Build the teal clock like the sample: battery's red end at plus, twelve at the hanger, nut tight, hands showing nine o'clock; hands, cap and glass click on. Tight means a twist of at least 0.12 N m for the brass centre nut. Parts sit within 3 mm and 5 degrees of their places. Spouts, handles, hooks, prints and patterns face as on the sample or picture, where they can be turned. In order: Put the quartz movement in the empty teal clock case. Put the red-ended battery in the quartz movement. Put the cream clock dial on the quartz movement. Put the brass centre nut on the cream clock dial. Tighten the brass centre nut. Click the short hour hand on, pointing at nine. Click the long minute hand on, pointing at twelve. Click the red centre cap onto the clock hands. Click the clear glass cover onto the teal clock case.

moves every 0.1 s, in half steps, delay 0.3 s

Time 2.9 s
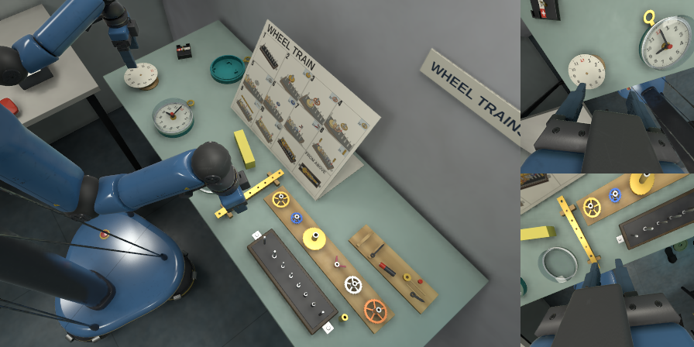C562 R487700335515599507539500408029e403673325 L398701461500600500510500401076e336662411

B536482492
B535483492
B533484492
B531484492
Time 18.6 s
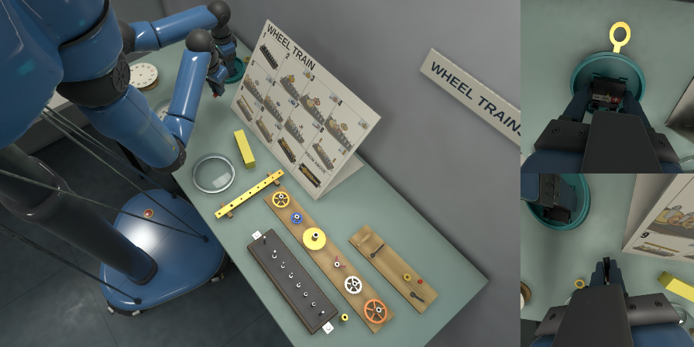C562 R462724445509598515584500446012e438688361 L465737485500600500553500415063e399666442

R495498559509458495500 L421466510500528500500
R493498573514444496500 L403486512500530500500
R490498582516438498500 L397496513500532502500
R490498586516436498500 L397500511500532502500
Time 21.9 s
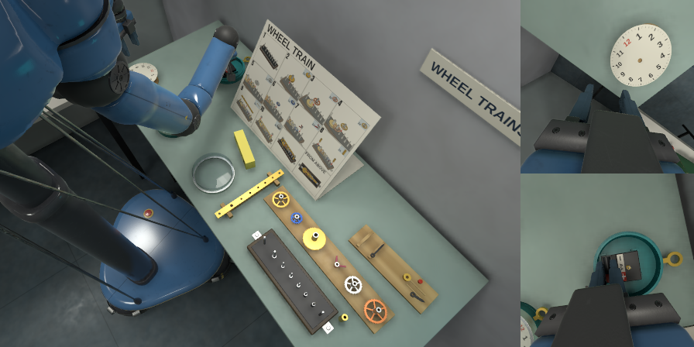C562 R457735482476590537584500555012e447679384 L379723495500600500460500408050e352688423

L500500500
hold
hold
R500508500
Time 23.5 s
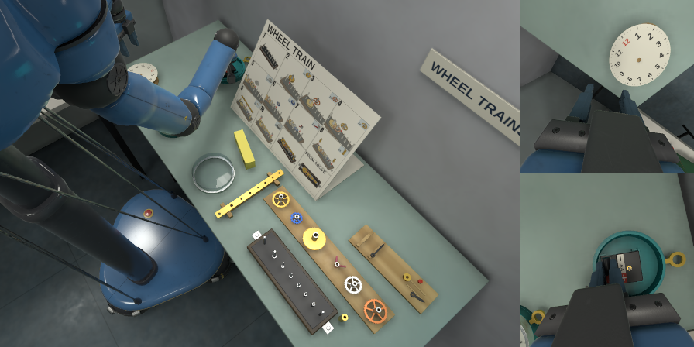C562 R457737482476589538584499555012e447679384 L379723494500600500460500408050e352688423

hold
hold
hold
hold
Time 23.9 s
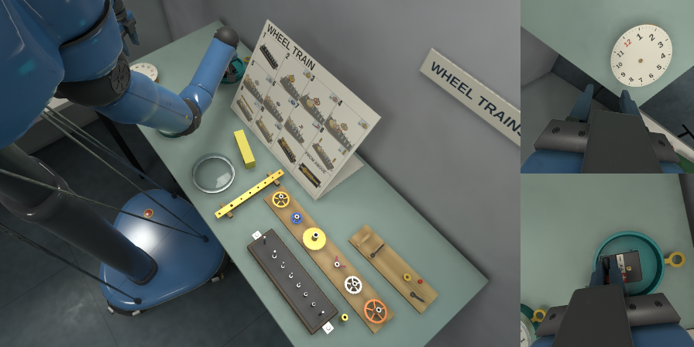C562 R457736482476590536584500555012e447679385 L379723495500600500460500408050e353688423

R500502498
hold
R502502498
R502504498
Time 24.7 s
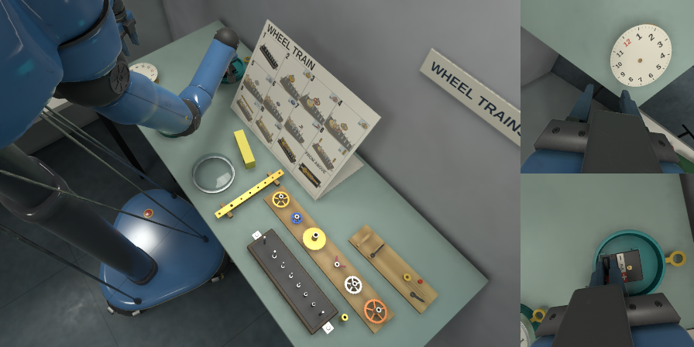C562 R457737482476590537584500555012e447679384 L379723495500600500460500408050e352688423

R500528498
hold
hold
R502514498
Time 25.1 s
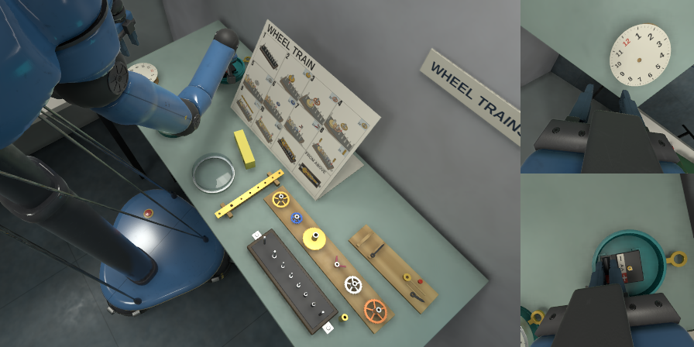C562 R457738482476590537584499555012e447679384 L379723494500600500460501408050e352688423

R502506498
R500500498
R500494498
hold
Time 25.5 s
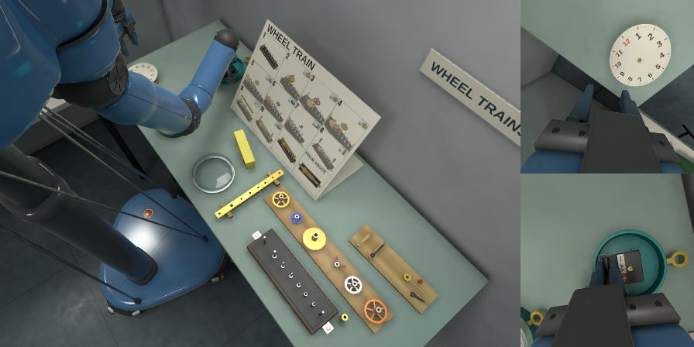C562 R457738482476590537584500555012e447679385 L379723494500600500460500408050e352688423

hold
hold
R500498498
hold
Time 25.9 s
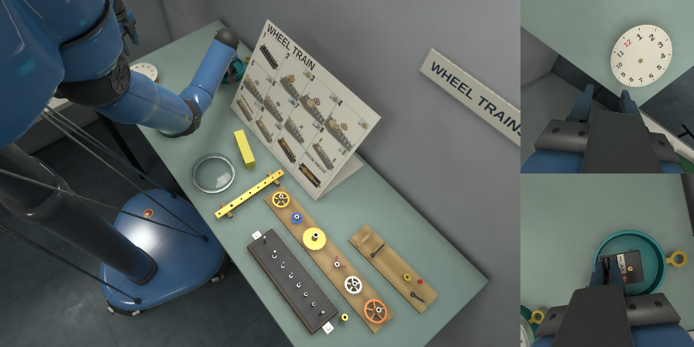C562 R457737482476590537584500555012e447679384 L380723495500600500460500408050e353688423

R502500500
R502504500
R500504500500500500510
R500502498500500500503
hold
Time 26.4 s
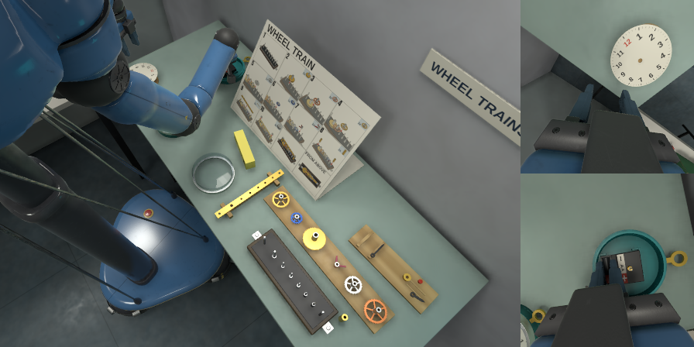C562 R457737482476590537584500555012e447679384 L379723495500600500460500408050e352688423

hold
hold
hold
hold
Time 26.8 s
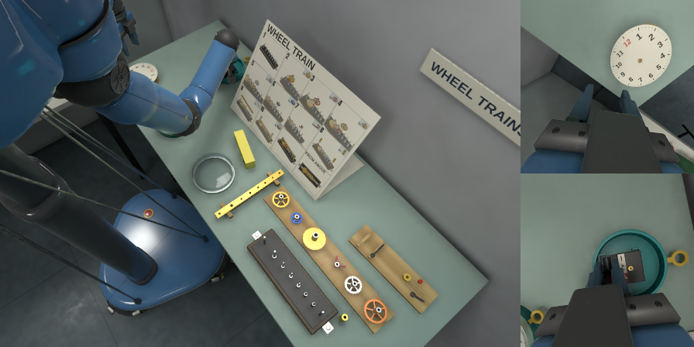C562 R457738482476590537584500555018e447679384 L379723495500600500460500408050e352688423

R500490500
R500478500
R500466500
R500460500
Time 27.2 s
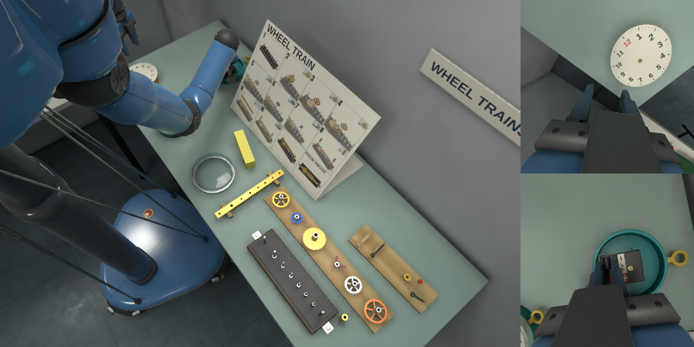C562 R458737482476590537584500555015e447679384 L379723495500600500460500408050e352688423

R500468500
R498478500
hold
R500496500
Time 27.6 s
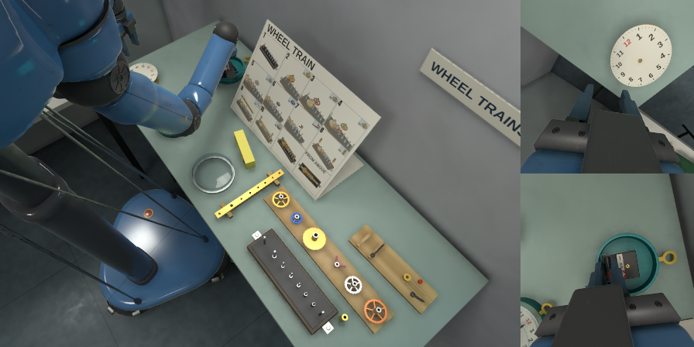C562 R458730482476590537584500555015e447680384 L379723495500600500460500408050e352688423

hold
hold
R500488500 L493500493500502504500
R496478499500498500535 L486502482503504508500
R471476491498492498500 L474502469506506513500
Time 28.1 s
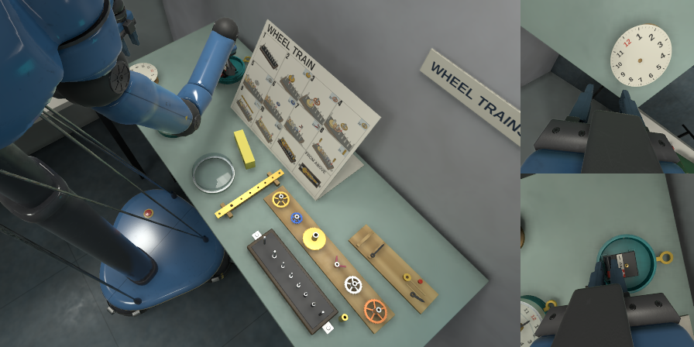C562 R457728482476590537584500555015e447679384 L379723495500600500460500408050e352688423

R441482483493484495500 L465502460508508517500
R420490475491480493500 L465508460510508517500
R408496473491478493500 L470514469508508517500
R402502472491476493500 L482516484505506511500
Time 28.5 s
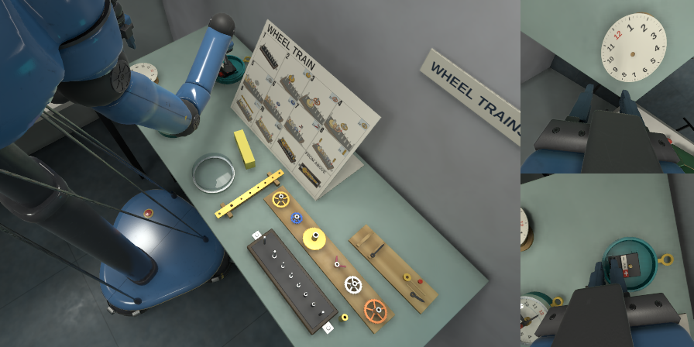C562 R453724480475591534581500558019e446680384 L375724490493600503456500410050e351689419

R402502474491476493500 L496514497505502505500
R404502475491476493500 L500510500502500504500
R404502473493476491500
R406500473493478491500
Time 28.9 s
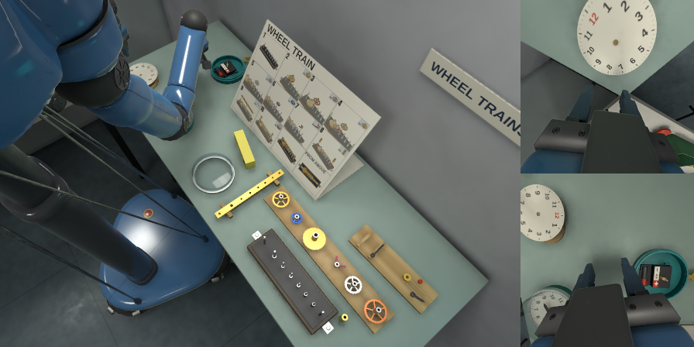C562 R433724474476594524570500571050e439681382 L370727484483598510452500412050e347689409

R414500474493480493500
R433508480495482495500
R452518486495486495500
R477520493498490496500
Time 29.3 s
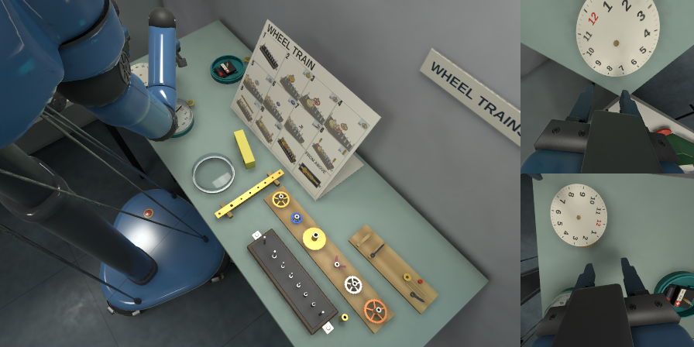C562 R412724469479597515557500582050e432682382 L370728485482598510452500412050e347689409

R494518499
R500510500500498500500
hold
hold
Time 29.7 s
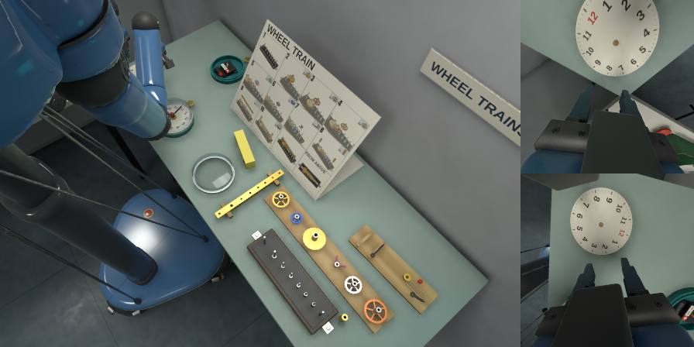C562 R404728466482598510549500587050e428681382 L370728485482598510452500412050e347689409

R500512500 L500512500
R500526502 L502524500
R500536502 L502536500
R500538502 L502540500
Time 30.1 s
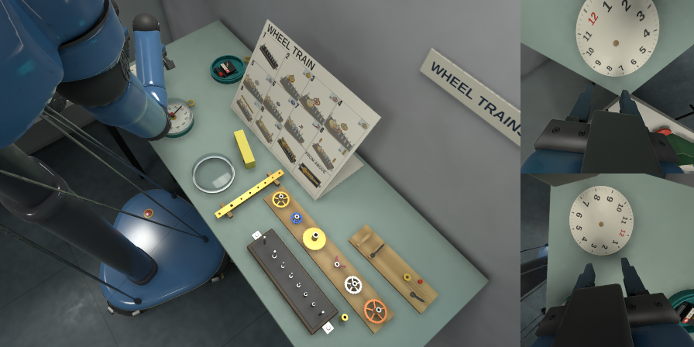C562 R404729466482598510548500588050e428681382 L370728485482598510452501412050e347689409

R498528502 L504528498
R492514503 L507514495
R491504505 L509504493
R491500505 L509500493
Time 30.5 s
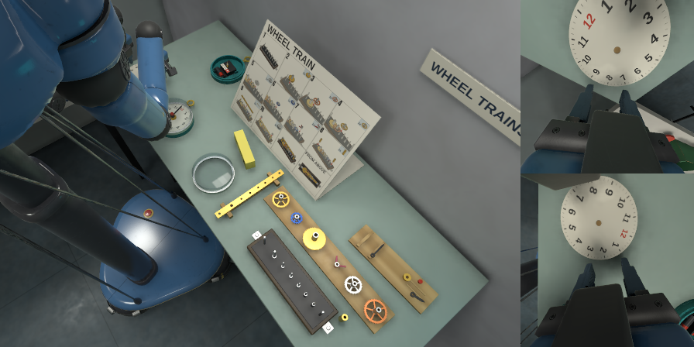C562 R404737467482598510548500588050e428681382 L371736485482598510452500412050e347689408

hold
R494498503 L504500498
hold
hold
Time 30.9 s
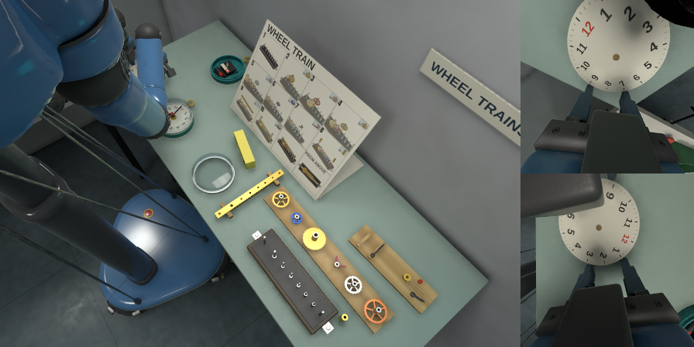C562 R402738467482598510548500588050e427681383 L372737484482598511452501412050e346689407

R496484502 L504486498498502498500
R499468504 L506470499
R511450509500498498500 L518452502498498496500
R530438512498498496500 L537442504495496495500
R557452519498496496500 L562456511495498493500
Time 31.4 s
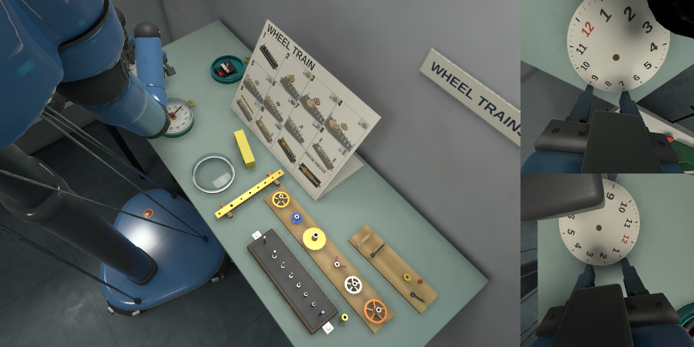C562 R402736467482598510548500588050e427681383 L372735484482598510452500412050e346689407

R578478525497496494500 L585478516495498491500
R588492528497498494500 L593492519495496491500
R590494527498498496500 L595496521495498493500
R590494527497496494500 L595498519495498493500
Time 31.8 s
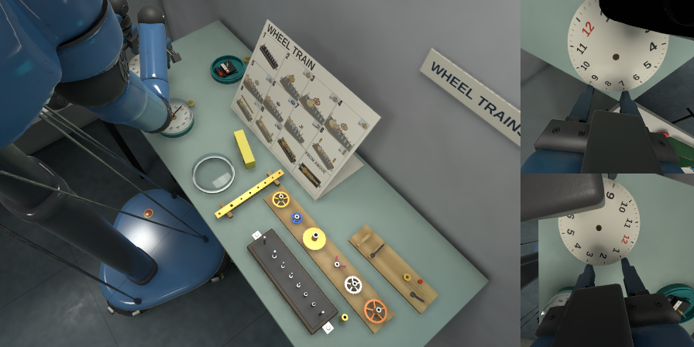C562 R412726470486599507546500589050e429679386 L381725486485598508454500411050e350689414

R590496525497496494500 L595496519497498490500
R590496525499496494500 L595496519497498490500
R590496525499496492500 L595496519497498490500
R590496527499498492500 L595496519497496490500
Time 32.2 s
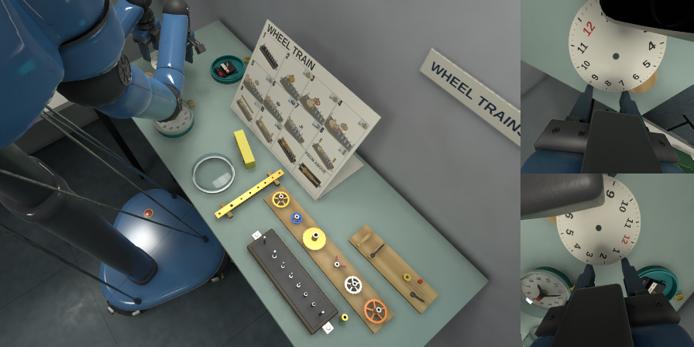C562 R432725475490599504544501590050e435676393 L401725490489599505456500410050e359687425

R590496527497498494500 L595496519495496491500
R590496525497496494500 L595498519495498491500
R589496521499496494500 L594498515497498490500
R589498505499498494500 L595498500499498492500
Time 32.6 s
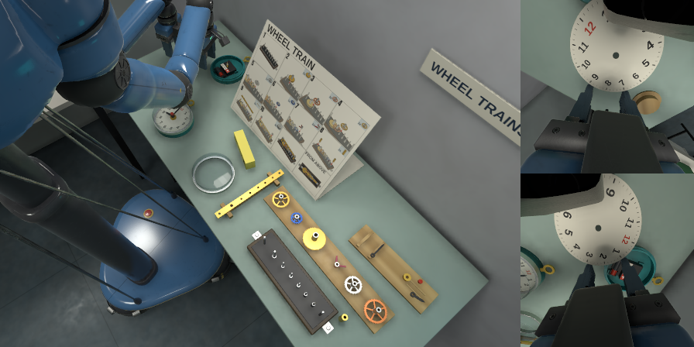C562 R452725481496600502542500591050e442671400 L421725495494600503459500409050e370683434

R587500487 L593500483499500494500
R572508475 L577506470500500496500
R553512471 L559510469
R526516481 L534514478
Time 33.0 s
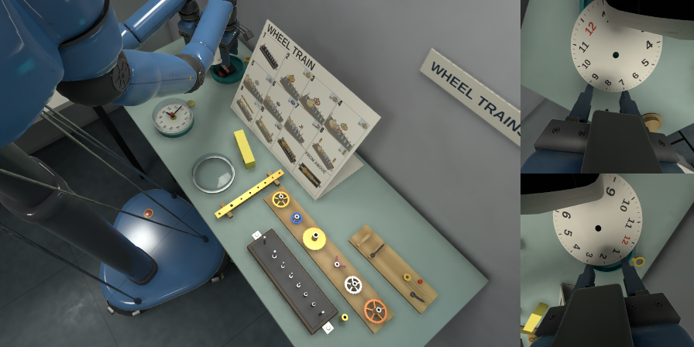C562 R472725483500600499540501592050e450664406 L441725497499600500461500408050e382676442

R505518493 L513516490
R496512502 L504512498
hold
R496500502 L504498500
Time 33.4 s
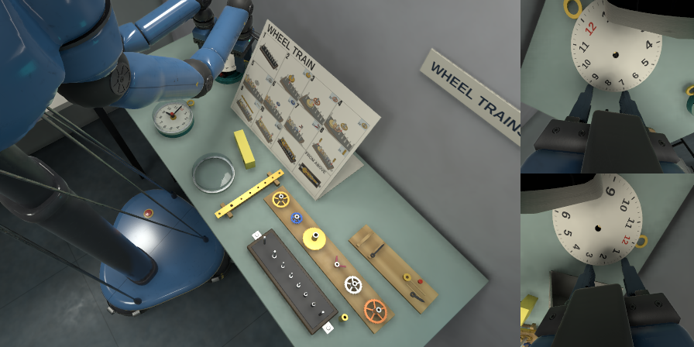C562 R482728478500600500540500592050e455665404 L451728492499600501461500408050e388673442

hold
L506498497
R496506500 L504506500500502498500
R496516500500502500500 L504514501
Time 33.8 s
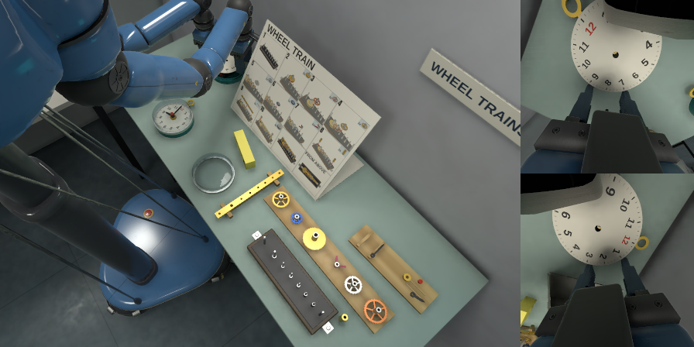C562 R482729479500600500539500592050e455665404 L450729492499600500461500408050e388673442

R496520502 L504518501498502498500
R496516502 L504516500
R496512502502500502500 L504510500500502498500
R496506500 L504504500
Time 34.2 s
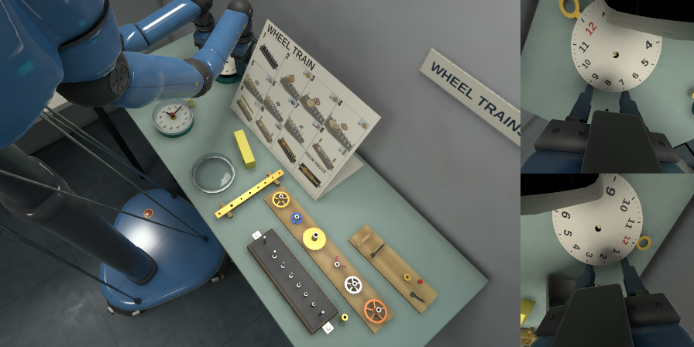C562 R482732478501600499540500592050e455665404 L451732492499600500460500408050e389672442

R496502500
R496500502 L504498500
L502500500
R494500503
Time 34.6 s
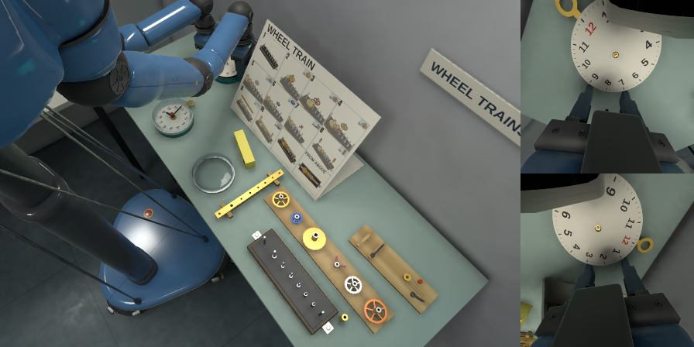C562 R482734479500600500540500592050e455664404 L451734492500600500460500409050e389672442

R494500501 L502498498
R496500499 L503496496
hold
R498498500 L506498497
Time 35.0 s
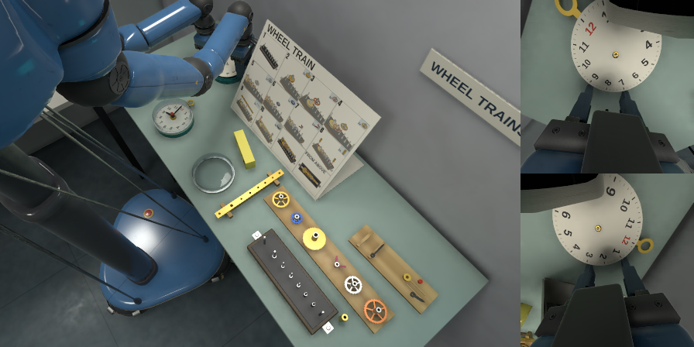C562 R482734479501600500540500592050e455664404 L451734492500600500460500409050e389672442

R498498502
R499500504 L506498499
R496502502 L504500500
hold
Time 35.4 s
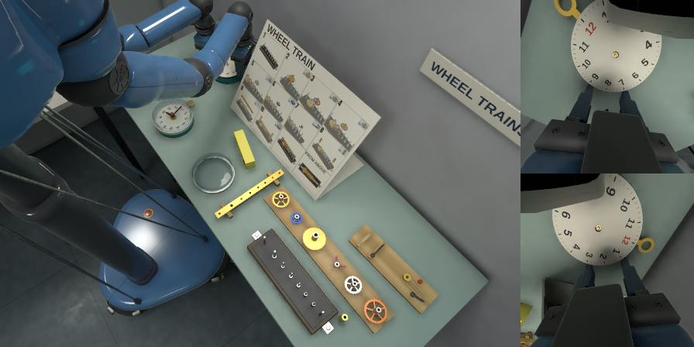C562 R482734478501600500540500592050e455664404 L451734492500600500460500408050e389672442

R494500501 L502500498
hold
hold
R496500502
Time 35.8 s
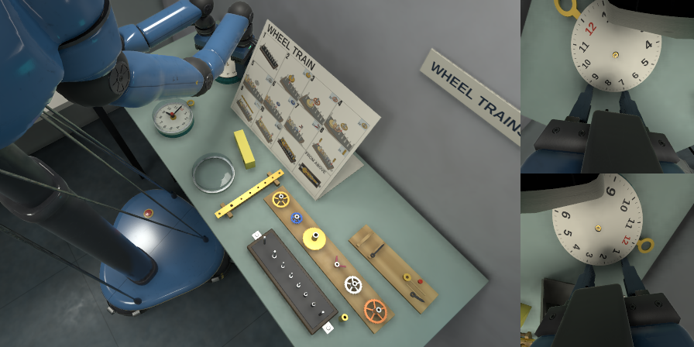C562 R482735479501600500540500592050e455664404 L451735492500600500460500409050e389672442

hold
hold
R496502500 L504500500
R496504500 L504504498
R496506500 L504504498
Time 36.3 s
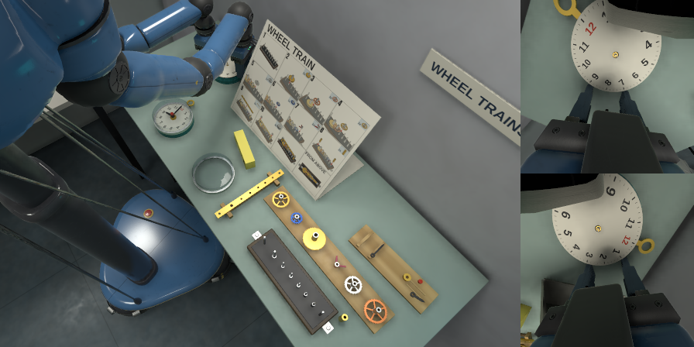C562 R482735479501600500540500592050e455664404 L451735492500600500460500408050e389672442

R496504502 L504504500
R500502500 L500504500
R504500500 L496502502
R508496497 L492498503
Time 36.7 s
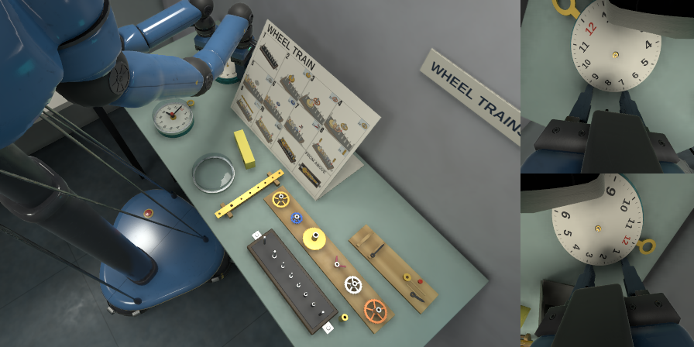C562 R482736478501600500540500592050e455664404 L451736492500600500460500408050e389672442

R508492497 L491494505
R504494498
hold
hold
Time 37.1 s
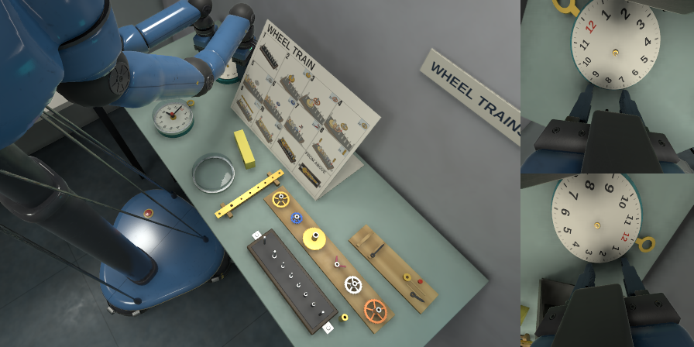C562 R483736478500600500540500592050e456664404 L450736492500600500459500409050e388673442

hold
R500486500 L500488500
R498470500500500500486 L498476498
R487454506 L495462489
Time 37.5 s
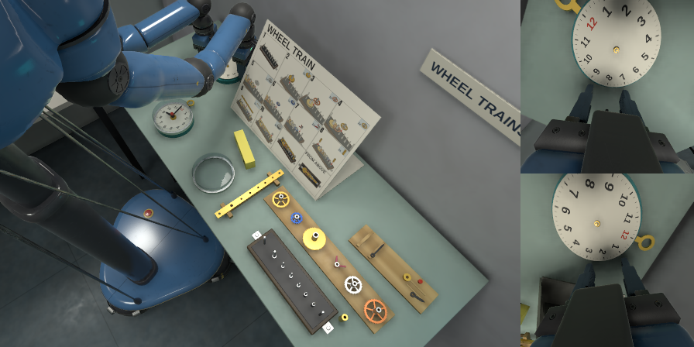C562 R483735478500600500540500592050e456664404 L449735493500600500459500409050e388673442

R472444516 L485454480
R443460529500502500500 L459460481
R419486532 L432476486
R422500491 L414490492
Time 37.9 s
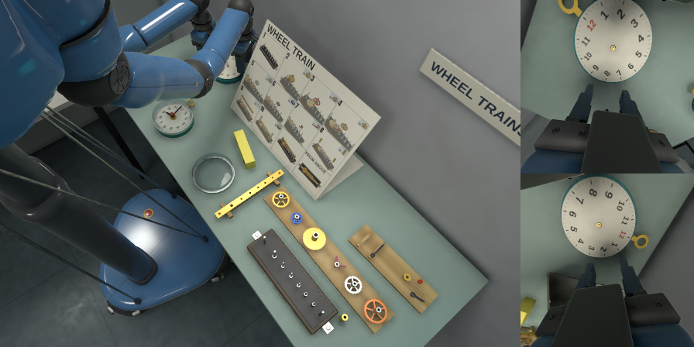C562 R481728479500600500540500592039e455665403 L449729491500600500459500409050e387674441

R440500441500502500500 L408496493
R457500409 L424498475
R469500397500502500500 L448498452
R477500392 L480498434
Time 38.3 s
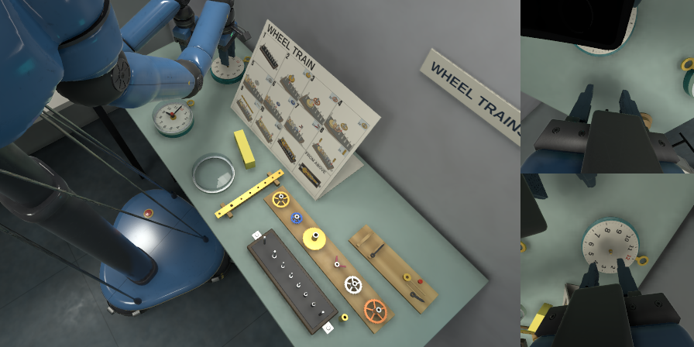C562 R465724478500600500542500591036e447670399 L431724489501600500459500409050e374682434

R483502393498502502500 L509500424
R507502396 L535500423
R532502401 L548500430
R549500407 L544500446
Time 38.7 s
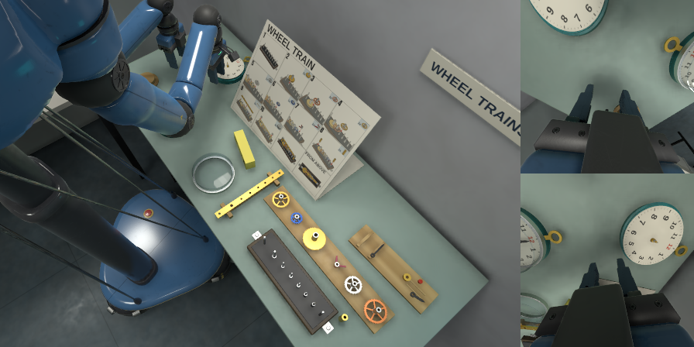C562 R459724458500600501543499590036e443680384 L425724477501600500459500409050e367685427

R559500408 L534500462
R562500410 L518500482
R560500410 L505498495
R560500410500502498500
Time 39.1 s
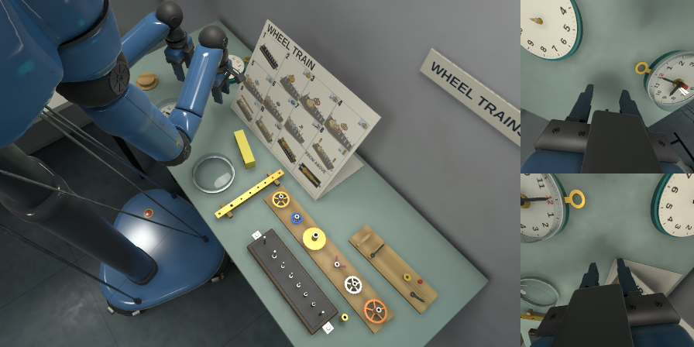C562 R467724437499600500543500590036e441687366 L433724464500600500459500409050e368686422

R560500410
R562500410
R562500410 L500500500
R562500410
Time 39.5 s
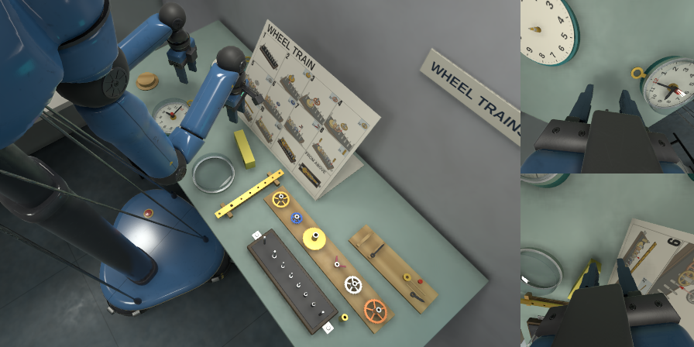C562 R480724417499600501544500590036e439689354 L435724462500600500459500409050e369686422

R562500410
R560500410
R560500410
R562498410
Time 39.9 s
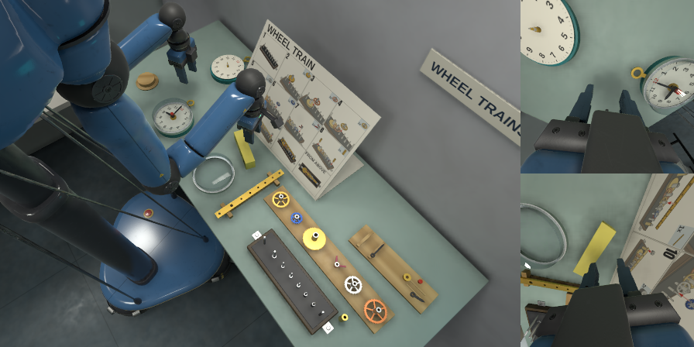C562 R493724398499600501544499590036e437689347 L435724462500600500459500409050e369686422

R562498410
R562500410
R562500410
R562500412
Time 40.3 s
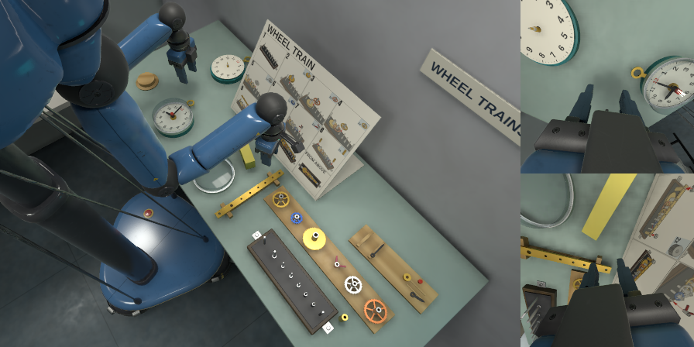C562 R506724378499600501544499590036e437689346 L435724462500600500459500409050e369686422

R558500416
R550500427
R539498441
R527498458
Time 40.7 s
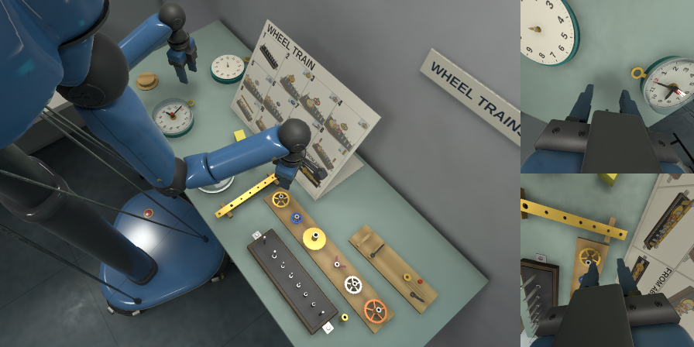C562 R519724359499600501544499590036e443689347 L435724462500600500459500409050e369686422

R517498476
R509500489
hold
hold
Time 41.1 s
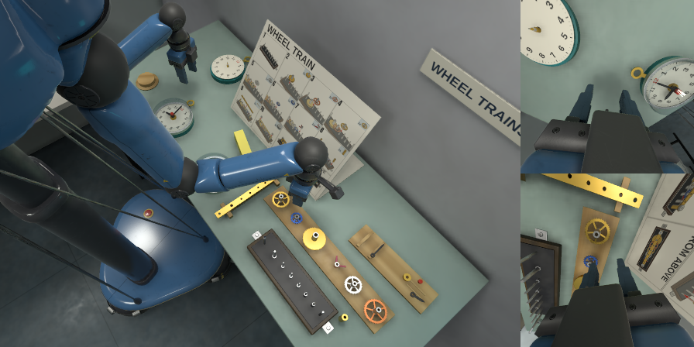C562 R527724348499600501544500590036e450688345 L435724462500600500459500409050e369686422

hold
B499498501
B496493503
B493485507
R501500496500500500500 B489477511
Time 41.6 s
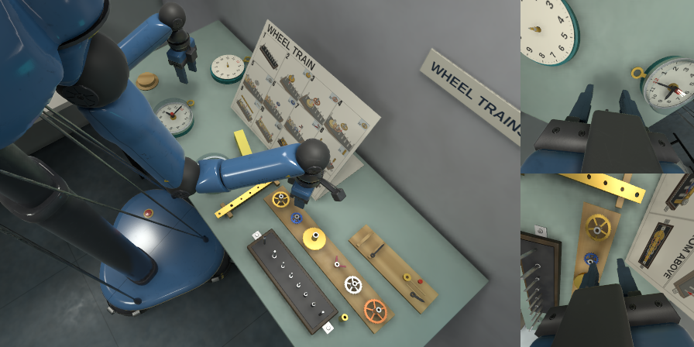C562 R527724347500600500544500590036e451688345 L435724462500600500459500409050e369686422

B486470514
B484465516
B483462517
R500500500 B482461518
